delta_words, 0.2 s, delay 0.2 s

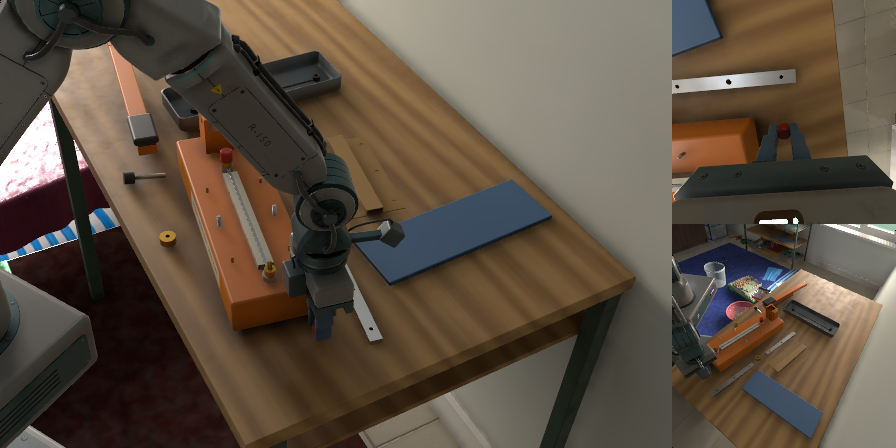R 13 869 757, 1 100 0, 32 0 -95, 17. Base. Camera 909, 3 68 74, 100 -4 0

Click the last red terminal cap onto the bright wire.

R left 24 up 71 away 21 tipaway 0 close 17 B500500500
